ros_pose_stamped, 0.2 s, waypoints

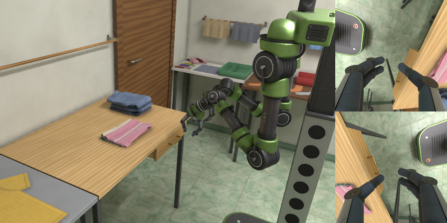R 445 -99 920, 20 1 -98, -96 20 -20, 30, tips 0 -24 146, 12 23 147, -12 23 147. L 439 97 920, 20 -1 -98, 96 19 20, 30, tips 0 24 146, 12 -23 147, -12 -23 146. Base. Camera -54 1363 1631, 40 -82 -41, -89 -46 5
right_pose: {position: {x: 0.4445, y: -0.0989, z: 0.9205}, orientation: {x: -0.629, y: 0.771, z: -0.062, w: 0.080}}
right_gripper: {position: 0.0300}
right_thumb: {thumb_x: 0.0000, thumb_y: -0.0241, thumb_z: 0.1457}
right_index: {index_x: 0.0115, index_y: 0.0230, index_z: 0.1465}
right_middle: {middle_x: -0.0115, middle_y: 0.0230, middle_z: 0.1467}
left_pose: {position: {x: 0.4395, y: 0.0966, z: 0.9199}, orientation: {x: 0.633, y: 0.768, z: 0.063, w: 0.081}}
left_gripper: {position: 0.0297}
left_thumb: {thumb_x: 0.0000, thumb_y: 0.0239, thumb_z: 0.1455}
left_index: {index_x: 0.0115, index_y: -0.0229, index_z: 0.1467}
left_middle: {middle_x: -0.0115, middle_y: -0.0229, middle_z: 0.1464}
base: {forward: 0.0000, left: 0.0000, turn_left: 0.000}

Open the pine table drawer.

right_pose: {position: {x: 0.4457, y: -0.0989, z: 0.8958}, orientation: {x: -0.629, y: 0.771, z: -0.062, w: 0.080}}
right_thumb: {thumb_x: 0.0000, thumb_y: -0.0247, thumb_z: 0.1457}
right_index: {index_x: 0.0115, index_y: 0.0231, index_z: 0.1464}
right_middle: {middle_x: -0.0115, middle_y: 0.0231, middle_z: 0.1466}
left_pose: {position: {x: 0.4406, y: 0.0967, z: 0.8952}, orientation: {x: 0.632, y: 0.768, z: 0.063, w: 0.081}}
left_gripper: {position: 0.0301}
left_thumb: {thumb_x: 0.0000, thumb_y: 0.0240, thumb_z: 0.1455}
left_index: {index_x: 0.0115, index_y: -0.0234, index_z: 0.1466}
left_middle: {middle_x: -0.0115, middle_y: -0.0227, middle_z: 0.1462}
base: {forward: 0.0002, left: 0.0001, turn_left: 0.000}
